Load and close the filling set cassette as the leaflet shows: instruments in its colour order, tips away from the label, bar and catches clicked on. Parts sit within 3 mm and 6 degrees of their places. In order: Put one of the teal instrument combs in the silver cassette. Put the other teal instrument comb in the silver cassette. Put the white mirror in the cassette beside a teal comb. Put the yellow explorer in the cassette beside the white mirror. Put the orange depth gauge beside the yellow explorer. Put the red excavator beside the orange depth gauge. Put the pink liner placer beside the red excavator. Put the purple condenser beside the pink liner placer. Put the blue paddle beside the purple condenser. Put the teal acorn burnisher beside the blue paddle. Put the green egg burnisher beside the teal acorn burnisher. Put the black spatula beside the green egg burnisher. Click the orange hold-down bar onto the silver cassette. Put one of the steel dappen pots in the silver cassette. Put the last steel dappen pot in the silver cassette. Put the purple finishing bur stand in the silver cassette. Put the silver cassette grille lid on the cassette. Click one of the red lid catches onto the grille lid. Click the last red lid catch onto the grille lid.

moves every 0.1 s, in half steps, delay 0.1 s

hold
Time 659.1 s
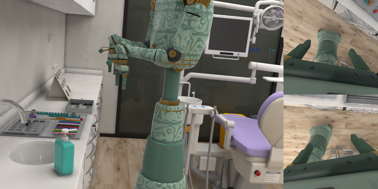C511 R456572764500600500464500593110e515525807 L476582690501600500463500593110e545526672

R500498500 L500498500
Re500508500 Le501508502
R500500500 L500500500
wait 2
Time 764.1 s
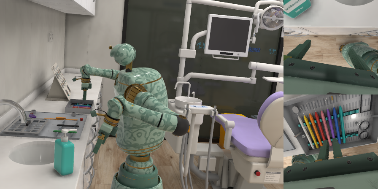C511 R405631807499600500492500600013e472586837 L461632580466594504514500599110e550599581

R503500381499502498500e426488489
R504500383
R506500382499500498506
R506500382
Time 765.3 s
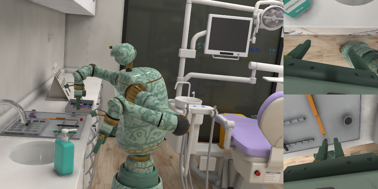C511 R407631734500600501492499600019e415575806 L461632580466594504514500599110e550599581

R504498383
R504498383
R503500381
R503500381e474500383
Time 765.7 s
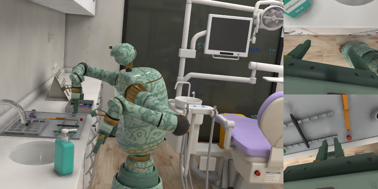C511 R408631711500600501493499600019e403572782 L461632580466594504514500599110e550599580

R503500381e484502384
R504500383e494504385
R504500383e503506384
R504500383
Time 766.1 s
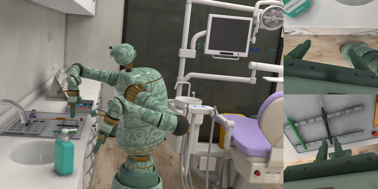C511 R408631686500600501493499600019e399571757 L461632580466594504514501599110e550599580

R505502387
R503516412
R502530441
R501526471
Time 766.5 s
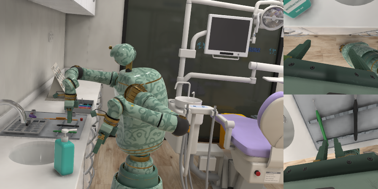C511 R409632664500600501493499600019e402573735 L461632580466594504514500599110e550599581

hold
hold
hold
R500520500
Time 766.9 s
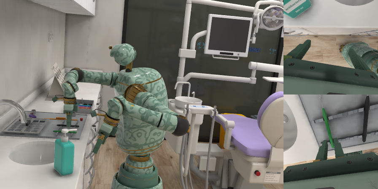C511 R409636660500600500493500600019e403575732 L461632580466594504514500599110e550599581

R500538500
R503542501
R503530501
R503518501500500500500
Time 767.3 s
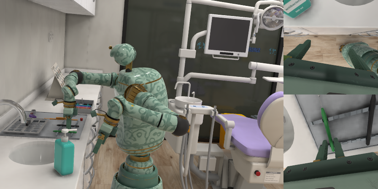C511 R409642660500600500493500600019e403579732 L461632580466594504514500599110e550599581

R500508500
hold
hold
R501498502500500500481
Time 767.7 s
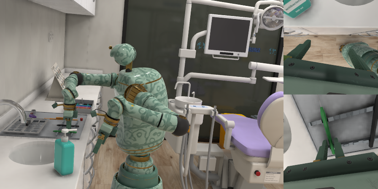C511 R409644660500600500493500600019e403581732 L461632580466594504514500599110e550599581

hold
hold
hold
R500492500
R500462504
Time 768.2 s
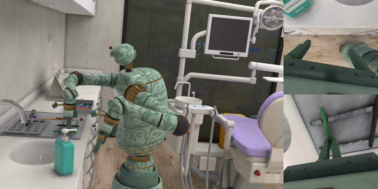C511 R409644660500600500493500600009e403581732 L461632580466594504514500599110e550599581

R501432513e498460515
R499430545
R499450580
R496476603
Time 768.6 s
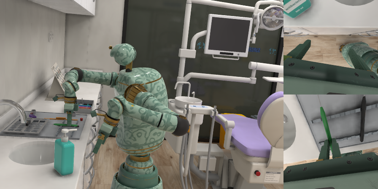C511 R409634664500600500493500600009e402574736 L461632580466594504514500599110e550599581

R498492613
R499498615e492504607
R497500616e500506612
R498502613e509504611
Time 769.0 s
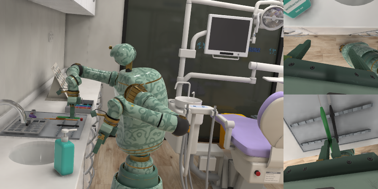C511 R409630686499600499493501600009e399571758 L461632580466594505514500599110e550599581

R499500615e519502612
R499500615
R497500616
R497500616
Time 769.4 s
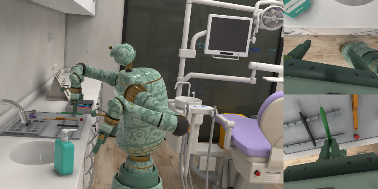C511 R408630710500600499493501600009e402572782 L461632580466594504514500599110e550599581

R499500615
R499500615
R497500616502498499500
R498502613
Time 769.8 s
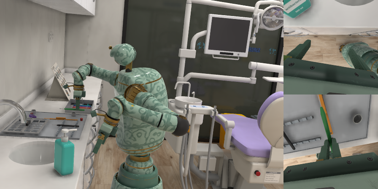C511 R407630734500600499493501600009e415574806 L461632580466594504514500599110e550599581

R498502613
R498500613
R496500614
R498500613
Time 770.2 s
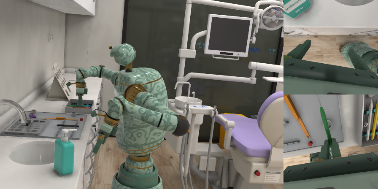C511 R407631757500600499492501600009e434579825 L461632580466594504514500599110e550599581

R497502616
R496502614
R496500614
R497500616
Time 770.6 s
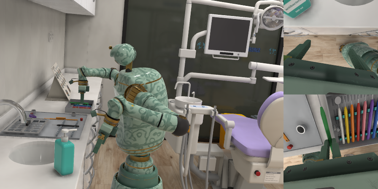C511 R406631781500600499492501600009e455583834 L461632580466594504514500599110e550599581

R497500616
R496500614
R496502614e545514505
R496506614e536516502
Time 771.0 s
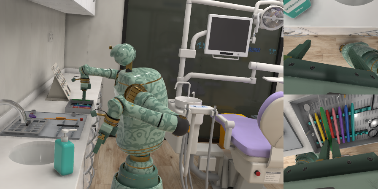C511 R405631804500600499492501600009e470585836 L461632580466594504514500599110e550599581

R498514609e526514501
R500532577
R500544542
R500532519
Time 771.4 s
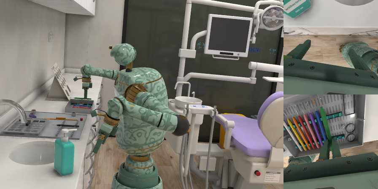C511 R405634825500600499492501600009e476588837 L461632580466594504514500599110e550599581

hold
hold
hold
R500516500
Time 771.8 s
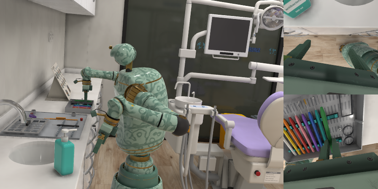C511 R405638827500600500492500600009e476588837 L461632580466594504514500599110e550599581

R502534499
R502532499
R501520502499500503500
R501510502
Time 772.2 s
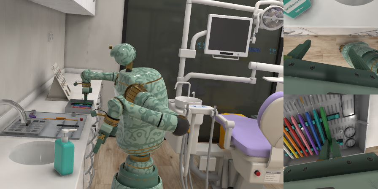C511 R405643827500600500493500600009e476588837 L461632580466594504514500599110e550599581

R500504500500500500510
R502502499500500500504
R500500500500500500500
hold
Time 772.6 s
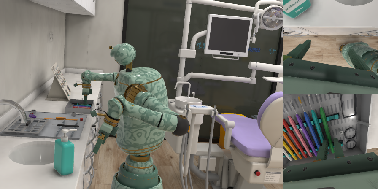C511 R405645827500600500492500600013e477589837 L461632580466594504514500599110e550599581

R500492500
R500460496e500500500
R501430486e496496498
R502430452e487490498
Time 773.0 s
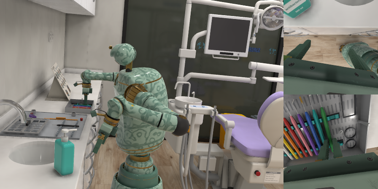C511 R405642827500600500492500600013e477589837 L461632580466594504514500599110e550599581

R503452416e477484497
R502476391e467484499
R503492384e457488498
R504498383e446488495
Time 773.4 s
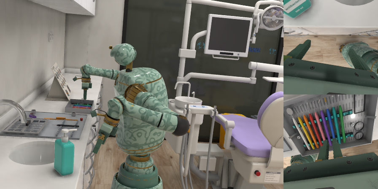C511 R405631812499600501492499600013e473586837 L461632580466594504514500599110e550599581

R504500383499500498506
R504500383
R504500383
R504500383
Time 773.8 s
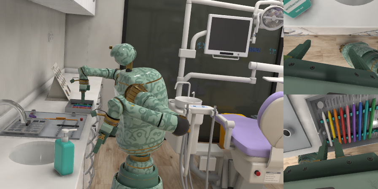C511 R405631788500600501492499600019e459583835 L461632580466594504514500599110e550599581

R505500380
R505500380
R503498381e394480440
R505498380e395474426
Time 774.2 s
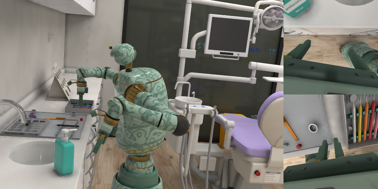C511 R406631763500600501493499600019e439581827 L461632580466594504514500599110e550599581

R503498384
R504500383498502501500
R504502383
R503500381
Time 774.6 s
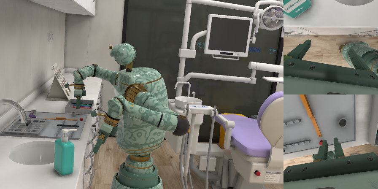C511 R407631739500600501493499600019e418576810 L461632580466594504514501599110e550599581

R502498380
R503498381
R504500383
R503500381e468500381
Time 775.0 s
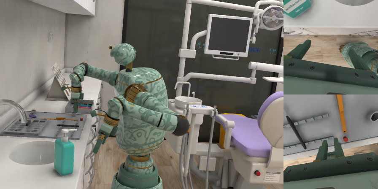C511 R407631714500600501493499600019e404572786 L461632580466594504514500599110e550599580

R502502387
R503516412
R503530440
R503526470
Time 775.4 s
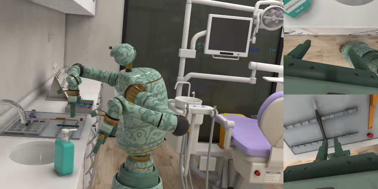C511 R407632692500600501493499600019e399572763 L461632580466594504514500599110e550599580

hold
hold
hold
R500520500
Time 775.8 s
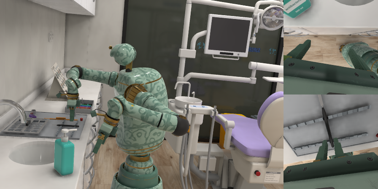C511 R408636688500600500493500600019e398575760 L461632580466594504514500599110e550599581

R499538498
R500542500
R500532500
R500518500
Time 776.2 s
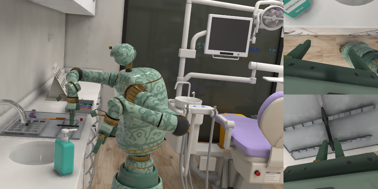C511 R407642688500600500493500600019e398579759 L461632580466594504514500599110e550599581

hold
hold
R501500502500500500481
hold
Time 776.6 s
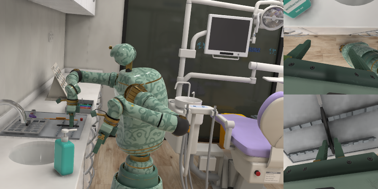C511 R407644688500600500493500600019e398581759 L461632580466594504514500599110e550599581

hold
hold
R500494500
R500462504
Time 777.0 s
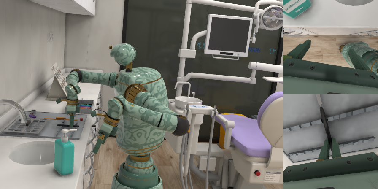C511 R407644688500600500493500600009e398581759 L461632580466594504514500599110e550599581

R500430512e503456517
R501428544
R499452580
R497476604
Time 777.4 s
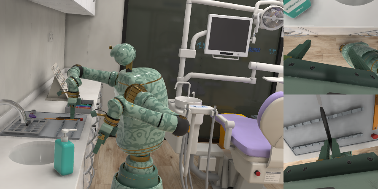C511 R407632694499600500493500600009e399574764 L461632580466594505514500599110e550599581

R498492613
R499498615e534512615
R501500614
R499500615
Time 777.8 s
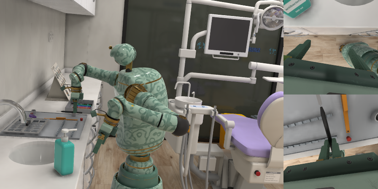C511 R407631717499600499493501600009e404573787 L461632580466594505514500599110e550599581

R497500616502500499500
R498500613
R498500613
R499500615
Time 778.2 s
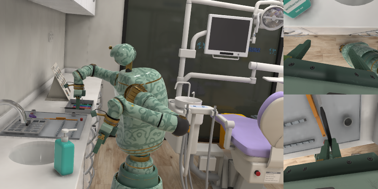C511 R406631741500600499493501600009e418576810 L461632580466594504514500599110e550599581

R499500615502500499500
R499500615
R498500613
R498500613
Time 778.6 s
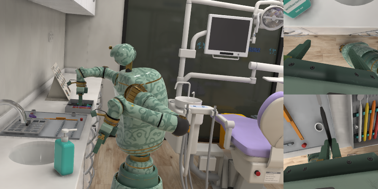C511 R406631765500600499493501600009e438580827 L461632580466594504514500599110e550599581

R497500616
R497502616
R496502614502498499500
R496500614
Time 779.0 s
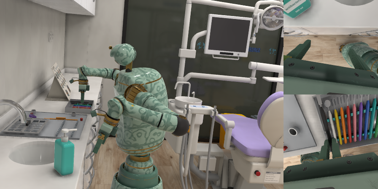C511 R405631788500600499493501600009e458583835 L461632580466594504514500599110e550599581

R497500616
R499500615e551514507
R499502615e542518503
R497506616
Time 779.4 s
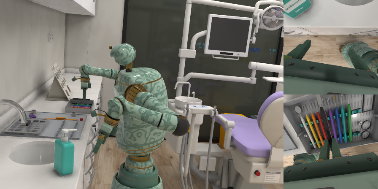C511 R405631812501600499492501600009e471585837 L461632580466594504514500599110e550599581

R497514607
R499530575
R501544544
R501532518
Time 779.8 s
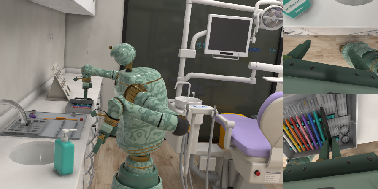C511 R404635830501600499492501600009e476587837 L461632580466594504514500599110e550599581

R501512506501500502500
R501500502
hold
R500502500
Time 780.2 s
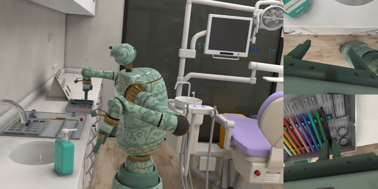C511 R405638832500600500492500600009e477588837 L461632580466594504514500599110e550599581

R500516500
R500530500e501512502
R501530502501500502500
R501522502
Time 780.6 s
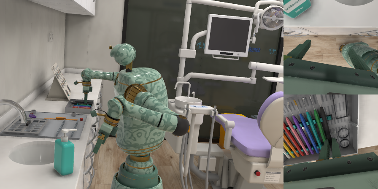C511 R404642832500600500492500600009e476589837 L461632580466594504514500599110e550599581

R502512499
R502504499500500500510
R500500500500500500504
hold
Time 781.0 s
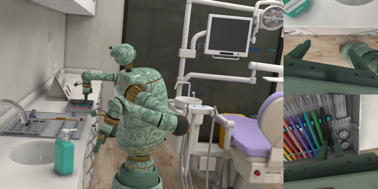C511 R405644832500600501492499600018e477589837 L461632580466594504514500599110e550599581

hold
R502494499
R500462496
R499430487
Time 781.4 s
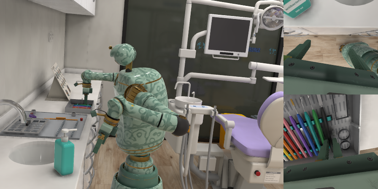C511 R405644832500600500492500600013e477589836 L461632580466594504514500599110e550599581

R493428453
R488448418
R485472394e458488500
R486488387499498498519e449492496
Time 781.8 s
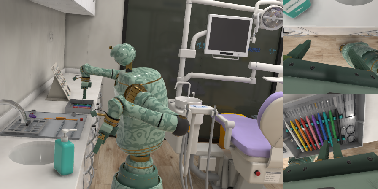C511 R403631820499600501492499600013e474586837 L461632580466594504514500599110e550599581

R485494385e440490494
R484496384
R485496383
R486496384
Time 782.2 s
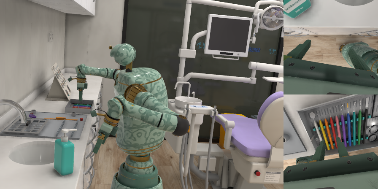C511 R399630796500600501491499600032e462584835 L461632580466594504514500599110e550599581

R484494384
R485494385
R484494384e404480453
R485494385498498501500e409476445
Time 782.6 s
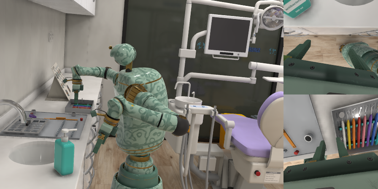C511 R396629772500600501491499600032e443581829 L461632580466594504514500599110e550599581

R484494384e407476435 Le498504501
R485496385
R485496385
R484494388
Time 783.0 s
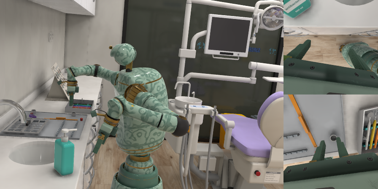C511 R393628748500600501491499600032e424576816 L461632580466594504514500599110e550600581

R488496402
R490496425500498500500
R493498457
R498498485
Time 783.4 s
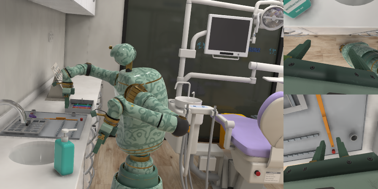C511 R390627729500600501490499599032e410573800 L461632580466594504514500599110e550600581

hold
hold
R480526498
R461552498498498501500
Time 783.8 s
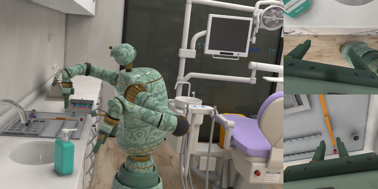C511 R390628728500600500490500599032e409573798 L461632580466594504514500599110e550600581

R461566498
R470566497498498501500
R485558498500498500500
R496544500
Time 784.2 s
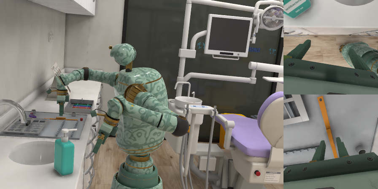C511 R382641728501600500489500599032e407581796 L461632580466594504514500599110e550600581

R500524500
hold
R500500500
hold
R500500500498500501468
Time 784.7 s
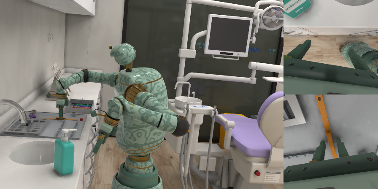C511 R382646728500600500488500599032e407585795 L461632580466594504514500599110e550600581

hold
R501498502500500500500
hold
R500478500
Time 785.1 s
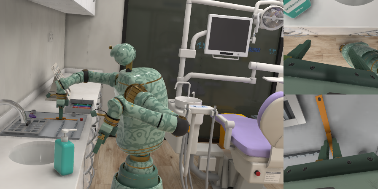C511 R382646728500600500488500599011e407585795 L461632580466594504514500599110e550600581

R501442502
R507422519500494500500
R517428548500486500500
R527450575500476500500
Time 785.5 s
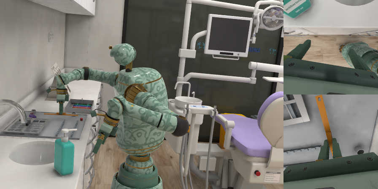C511 R382636729500600500487500599011e408579797 L461632580466594504514500599110e550600581

R532478595502470499500
R536494607501466497500
R538500610501466497500
R539502612502466499500
